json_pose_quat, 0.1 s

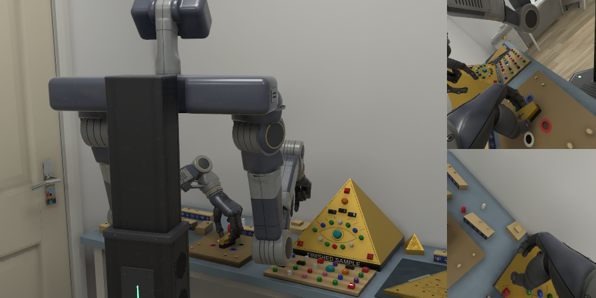R 442 -227 931, 0 0 -100, 100 0 0, 40, tips 15 19 125, 23 74 125, 7 74 125, -10 40 66, -21 39 60. L 377 -34 847, 0 -3 -100, 35 94 -3, 23, tips 15 -27 124, 24 -64 125, 6 -65 125, -10 -43 56, -22 -41 51. Base. Camera -1164 -520 1423, 94 30 -18, 30 -95 -2
{"right": {"position": [0.442, -0.227, 0.931], "rotation": [0.001, -0.707, -0.707, -0.001], "gripper": 0.040, "thumb": [0.015, 0.019, 0.125], "index": [0.023, 0.074, 0.125], "middle": [0.007, 0.074, 0.125], "ring": [-0.010, 0.040, 0.066], "little": [-0.021, 0.039, 0.060]}, "left": {"position": [0.377, -0.034, 0.847], "rotation": [0.000, 0.177, 0.984, -0.015], "gripper": 0.023, "thumb": [0.015, -0.027, 0.124], "index": [0.024, -0.064, 0.125], "middle": [0.006, -0.065, 0.125], "ring": [-0.010, -0.043, 0.056], "little": [-0.022, -0.041, 0.051]}, "base": [0.000, 0.000, 0.000]}

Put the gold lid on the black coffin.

{"right": {"position": [0.441, -0.227, 0.931], "middle": [0.007, 0.074, 0.126], "little": [-0.022, 0.039, 0.059]}, "left": {"position": [0.378, -0.033, 0.844], "gripper": 0.008, "thumb": [0.016, -0.043, 0.120], "index": [0.023, -0.057, 0.123], "middle": [0.005, -0.056, 0.122], "little": [-0.021, -0.041, 0.051]}}
